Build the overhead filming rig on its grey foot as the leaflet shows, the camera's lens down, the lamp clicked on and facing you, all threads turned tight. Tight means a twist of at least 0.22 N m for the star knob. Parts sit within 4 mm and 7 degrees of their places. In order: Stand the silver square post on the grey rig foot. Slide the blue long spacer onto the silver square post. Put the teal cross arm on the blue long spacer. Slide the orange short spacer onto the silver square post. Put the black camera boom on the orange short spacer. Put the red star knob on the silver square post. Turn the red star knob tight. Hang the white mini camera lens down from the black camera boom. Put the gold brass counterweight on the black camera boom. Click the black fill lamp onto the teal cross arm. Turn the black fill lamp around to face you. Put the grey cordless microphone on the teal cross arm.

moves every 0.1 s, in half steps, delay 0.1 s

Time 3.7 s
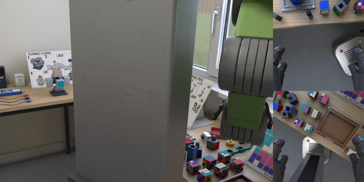C518 R587598466496598518586513451126t518426647i518574647m482574647r482426647e559563390 L495617519523595519540508409126t518574647i518426647m482426647r482574647e483578433

R500540498e500540500 L500540498e500540500
R500548500e500546500 L500548500e500542498
R500554500e500548498 L500554500e499544496
R500548498e500546498 L500548500e500544498
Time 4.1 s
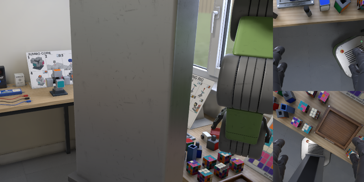C518 R587608466496598518586513451126t518426647i518574647m482574647r482426647e559571390 L495626519523595519540508409126t518574647i518426647m482426647r482574647e483585433

R500542498e500544498 L500542498e500544500
R500544498e500544500 L500542498e500544500
R500546498e500544500 L500544498e500546500
R500544500e500544500 L500544500e500546500
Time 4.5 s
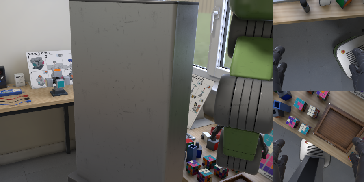C518 R587618466496598518586513451126t518426647i518574647m482574647r482426647e558581390 L495636519523595519540508409126t518574647i518426647m482426647r482574647e483595433

R500540500e500544502 L500542500e500544500
R500544500e500546500 L500544498e500544500
R500544498e500544500 L500544498e500546500
R500546498e500546500 L500546500e500546500
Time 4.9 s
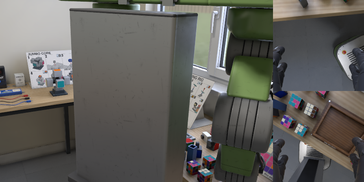C518 R587627466496598518586513451126t518426647i518574647m482574647r482426647e558591390 L495646519523595519540508409126t518574647i518426647m482426647r482574647e483605433

R500542500e500544500 L500544500e500544500
R500542500e500544500 L500544498e500544500
R498542498e500544500 L500542498e500544500
R500538498e500542500 L500536500e500544502
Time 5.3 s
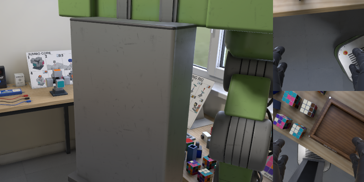C518 R587637466496598518586513451126t518426647i518574647m482574647r482426647e558600390 L495655519523595519540508409126t518574647i518426647m482426647r482574647e483614433

R500526500e500534502 L500524500e499540504
R500514500e500520502 L500514500e500524502
hold
hold
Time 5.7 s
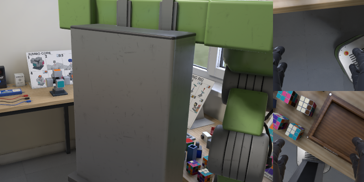C518 R587641466496598518586513451126t518426647i518574647m482574647r482426647e559607390 L495660519523595519540508409126t518574647i518426647m482426647r482574647e483622433

hold
hold
R520498500500502500500t500503500i500498500m500498500r500502500
R544494503500506502500t500508500i500492500m500492500r500508500
R574488508500510502500t500512500i500488500m500488500r500512500
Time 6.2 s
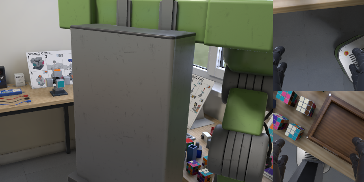C518 R588641466496598518586513450126t518427647i518573647m482573647r482427647e559607391 L495660519523595519540508409126t518574647i518426647m482426647r482574647e483622433

R594486510499514504500t500510500i500489500m500489500r500511500
R607484509499514504500t500508500i500490500m500490500r500511500
R608484507498514502500t500505500i500489500m500489500r500511500e548472551 Le500502500
R607482501500516502500t500505500i500489500m500489500r500511500
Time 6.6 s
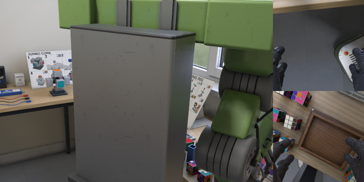C518 R607639468494598518581516443103t518440647i518559647m482559647r482441647e565604401 L495660519523595519540508409126t518574647i518426647m482426647r482574647e483622433

R605480495500516502500t500506500i500489500m500489500r500511500
R606480489498514502500t500507500i500489500m500489500r500511500e559466534 Le500502500
R605480483498514500500t500508500i500489500m500489500r500511500e561466527
R603480477500516500500t500508500i500489500m500489500r500511500e564472522
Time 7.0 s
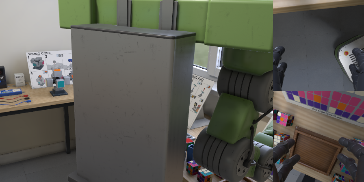C518 R630635468492598518574518435082t518448647i518546647m482546647r482455647e578598410 L495660519523595519540508409126t518574647i518426647m482426647r482574647e483622433

R603480473500516502500t500509500i500495500m500495500r500505500e567474518
R601480467498516502500t500509500i500495500m500495500r500505500
R600478463498514500500t500509500
R598478462500514500500t500503499i500493499m500493499r500507499e569458505 Le500502500
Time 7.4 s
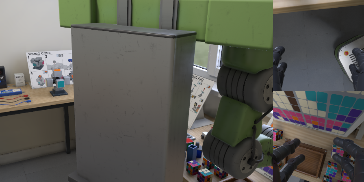C518 R652631462492598518565519427062t518459647i518537647m482537647r482464647e593591415 L495660519523595519540508409126t518574647i518426647m482426647r482574647e483622433

R598476460500516502500t500513498i500478495m500478495r500522495
R597476458498516502500t500501500i500498500m500498500r500502500
R595476456498514500500t500501501i500506501m500506501r500494501
R591486457498514500500t500497501
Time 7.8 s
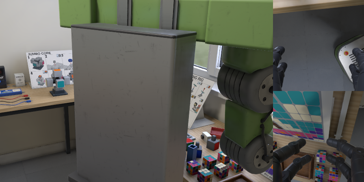C518 R674626454491598518556520420037t518469646i518522645m482522645r482478645e609581415 L495660519523595519540508409126t518574647i518426647m482426647r482574647e483622433

R584500463498514500500
R570524472500512500500
R552544484500510500500
R530562495500508500500
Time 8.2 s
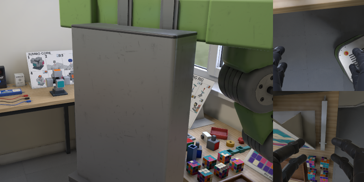C518 R692627446490598518548521415051t518466647i518533647m482533647r482467647e624575414 L496660519523595519540508409126t518574647i518426647m482426647r482574647e483622433

R512570506500506498500
R498576511
R493572514
R491564514
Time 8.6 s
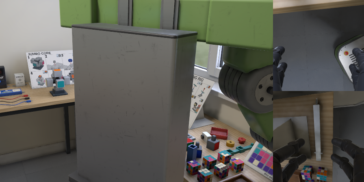C518 R696641446490598518544521413051t518466647i518533647m482533647r482467647e628579415 L496660519523595519540508409126t518574647i518426647m482426647r482574647e483622433

R492548512
R494526508
R495508503
hold
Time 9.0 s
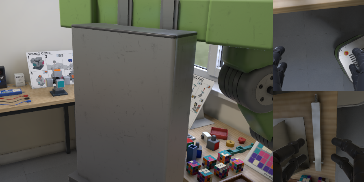C518 R695652448490598518544521413051t518466647i518533647m482533647r482467647e627584416 L496660519523596519540508409126t518574647i518426647m482426647r482574647e483622433

hold
hold
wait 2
R498496498
hold
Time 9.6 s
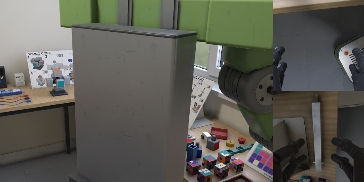C518 R695652448491598519544521413051t518466647i518533647m482533647r482467647e627584416 L496660519523596519540508409126t518574647i518426647m482426647r482574647e483622433

hold
hold
R493516506t500506500i500495500m500495500r500505500
R492536510
R490550512t500506500i500495500m500495500r500505500
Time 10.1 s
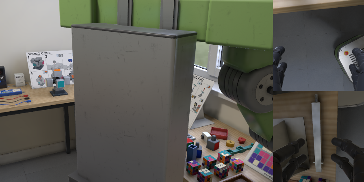C518 R695653449491598519544521413049t518468647i518533647m482533647r482468647e627584416 L496660519523595519540508409126t518574647i518426647m482426647r482574647e483622433

R490552512t500506500i500495500m500495500r500505500
R492544508t500506500i500495500m500495500r500505500
R493530506t500506500i500495500m500495500r500505500
R497516503t500506500i500495500m500495500r500505500
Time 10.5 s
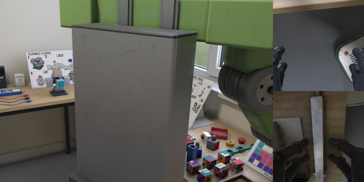C518 R693664451490598518544521413034t518476647i518526647m482526647r482474647e627587417 L496660519523596519540508409126t518574647i518426647m482426647r482574647e483622433

R497506503t500506500i500495500m500495500r500505500
Rt500506500i500495500m500495500r500505500
R496500499t500506500i500495500m500495500r500505500
R498500498t500506500i500495500m500495500r500505500
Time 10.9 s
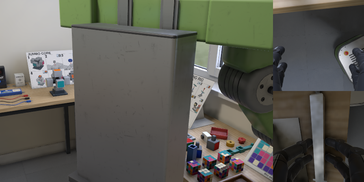C518 R693667452491598519544521413021t518484647i518520647m482520647r482480647e627587418 L496660519523596519540508409126t518574647i518426647m482426647r482574647e483622433

Rt500501499i500499500m500499500r500505500
Rt500500499r500505500
Rt500504498i500498499m500498499r500501499
Rt500517493i500481492m500481492r500517492
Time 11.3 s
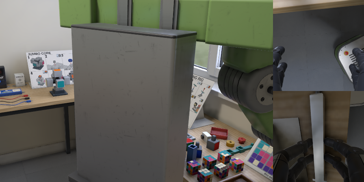C518 R693667452491598519544521413019t518484647i518519647m482519647r482484647e627588417 L495660519523595519540508409126t518574647i518426647m482426647r482574647e483622433

R498498498t500528487i500465482m500465482r500533481
R498492498t500534480i500456471m500456471r500542472
R499476496t500532481r500540473
R503456493
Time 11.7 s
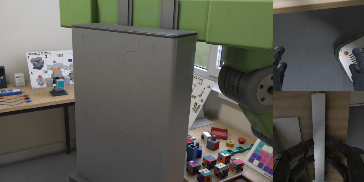C518 R693666451491598518544521413013t518488646i518517646m482517646r482488645e627588417 L496660519523596519540508409126t518574647i518426647m482426647r482574647e483622433

R504438489r500539474
R503424485
R501418487
R498418490
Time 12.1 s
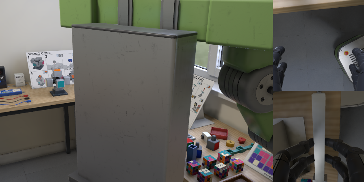C518 R694653449491598519544521413013t519488646i518517646m482517646r482488645e626586416 L496660519523596519540508409126t518574647i518426647m482426647r482574647e483622433

R490420494503498497500
R483422498506498492500
R470422503515498484500
R459420507521498477500
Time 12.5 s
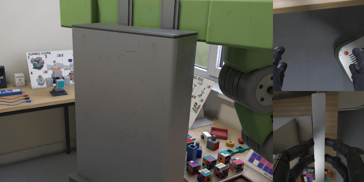C518 R691635448498597524547522414013t519488646i518517646m482517646r482488645e619585413 L496660519523596519540508409126t518574647i518426647m482426647r482574647e483622433

R445424512524498472500
R439428520524498470500
R432436527524498470500
R428442535524498470500
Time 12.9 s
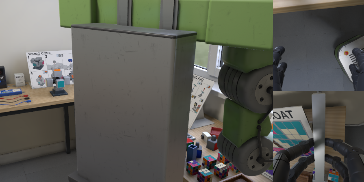C518 R682621452516591539552526418013t519488646i518517646m482517646r482488645e605593409 L495660519523596519540508409126t518574647i518426647m482426647r482574647e483622433

R426448545524498470500
R425454551524498468500
R423460560524498468500e422560491 Le500502500
R422464565524498468500e435570494 Le500500500
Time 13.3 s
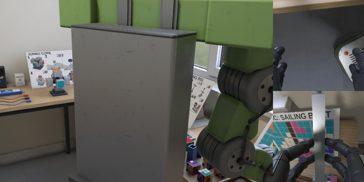C518 R667610462536577553559526423013t519488646i518517646m482517646r482488645e586603406 L495660519523596519540508409126t518574647i518426647m482426647r482574647e483622433

R423468568522500469500e437562492 Le500498500
R424472574522500469500
R425476578520500469500
R425480578518502469500
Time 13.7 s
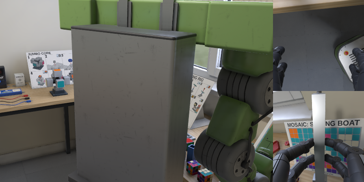C518 R651604478552557563565522427013t519488646i518517646m482517646r482488645e572615403 L496660519523596519540508409126t518574647i518426647m482426647r482574647e483622433

R428484580518502469500
R430488583516502470500
R433496587514502470500
R436502590514502472500
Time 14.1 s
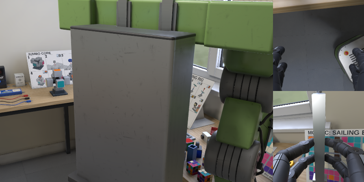C518 R636600496564536567567516427013t519488646i518517646m482517646r482488645e563619399 L495660519523596519540508409126t518574647i518426647m482426647r482574647e483622433

R442512591512504473500
R449524593510504473500
R463542590511504475500
R478558585509504475500
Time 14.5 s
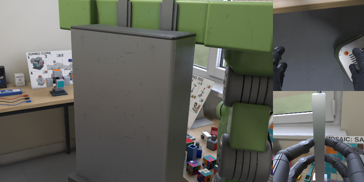C518 R625604516572517567567508426013t519488646i518517646m482517646r482488645e564622404 L495660519523596519540508409126t518574647i518426647m482426647r482574647e483622433

R491570578509506475500
R499574570507506478500
R502560553505502485500
R504540534t500530482i500455470m500456471
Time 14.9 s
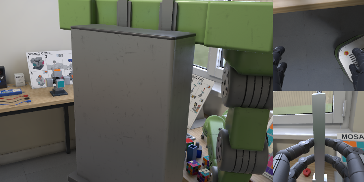C518 R623618533576501565565501424013t519488646i518517646m482517646r482488645e564624415 L495660519523596519540508409126t518574647i518426647m482426647r482574647e483622433

R503520514
R502506500500500500500 L499498496
hold
hold
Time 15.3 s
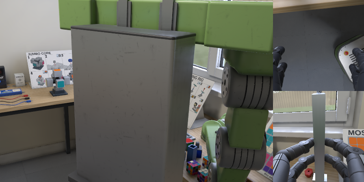C518 R623622536576499565565500424013t519488646i518517646m482517646r482488645e565623419 L495660519523595519540508409126t518574647i518426647m482426647r482574647e483622433

hold
hold
R503498497
hold
hold
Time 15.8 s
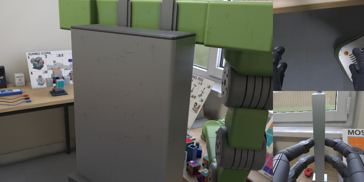C518 R623622536576499565565500424013t519488646i518517646m482517646r482488645e565624419 L495660519523596519540508409126t518574647i518426647m482426647r482574647e483622433

R502498498
hold
hold
B500501500
B501504500
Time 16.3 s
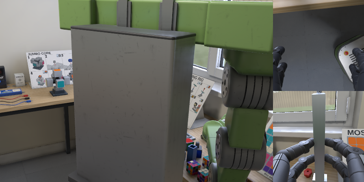C518 R624622536576499565565500424013t519488646i518517646m482517646r482488645e565623419 L495660519523595519540508409126t518574647i518426647m482426647r482574647e483622433

B502509500
B503515500
B505520500
R494498501 B506525500
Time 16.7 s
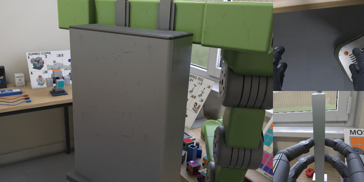C518 R622622538576499565565500424013t519488646i518517646m482517646r482488645e563623422 L493660521523596519540508409126t518574647i518426647m482426647r482574647e481622436

B507529500
B507533500
B508538500
B510542501
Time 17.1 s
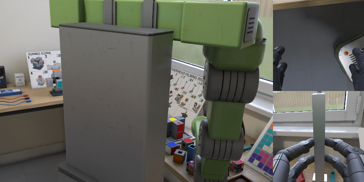C518 R613622548576499565565500424013t519488646i518517646m482517646r482488645e555624431 L485660531523596519540508409126t518574647i518426647m482426647r482574647e473622445

B511546501
B511550500
B512554500
Rt500530483r500538475 B513556500
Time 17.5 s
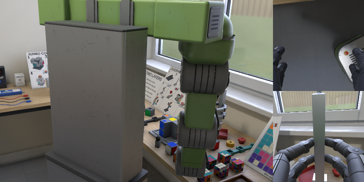C518 R600622563576499565565500424013t519488646i518517646m482517646r482488645e541624446 L472660546523596519540508409126t518574647i518426647m482426647r482574647e460622460

B514559500
B514562500
B514564501
B515566501
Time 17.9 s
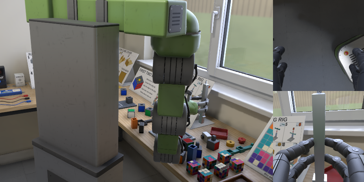C518 R583622583576499565565500424013t519488646i518517646m482517646r482487645e525624466 L455660566523596519540508409126t518574647i518426647m482426647r482574647e443622480

B515568500
B515569500
B516569501
B516569501
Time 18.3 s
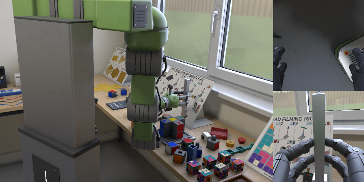C518 R564622605576499565565500424013t519488646i518517646m482517646r482487645e505624488 L435660588523596519541508409126t518574647i518426647m482426647r482574647e423622502

B516570500
B516570500
B516569500
B516568501
